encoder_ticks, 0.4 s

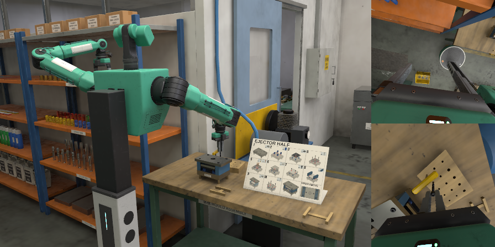R joints 63 16 -80 56 -113 77 -26, 709 -119 138, 0 0 -100, 92 -39 0, 12. L joints 42 123 -18 120 125 -100 17, 301 504 642, 0 0 -100, 0 -100 0, 110. Torso joints 867. Base. Camera -1069 -1122 773, 79 57 -22, 58 -82 -4
2766,2230,1142,2689,762,2929,1747,12,2523,3442,1842,3418,3472,911,2237,110,867,0,0,2048

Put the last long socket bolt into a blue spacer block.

2813,2282,1156,2820,788,3012,1810,0,2524,3443,1842,3418,3473,911,2237,110,867,0,0,2048
